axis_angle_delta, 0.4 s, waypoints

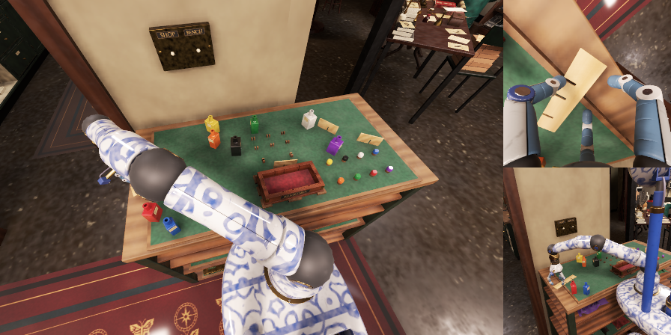R 490 427 33, -3 -1 -100, 94 35 -3, 71, tips 0 -44 146, 38 22 147, -37 22 146. Base. Head -15 55. Camera 10 132 662, 55 -15 -82, -26 -97 0

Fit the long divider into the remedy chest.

position: 0.4 -0.1 -0.4; rotation: -0.01 0.00 -1.00 2.5; gripper: 7.2; thumb: 0.0 0.0 0.0; index: 0.1 0.0 0.0; middle: 0.0 0.0 0.0
base: 0.0 0.0 0.0
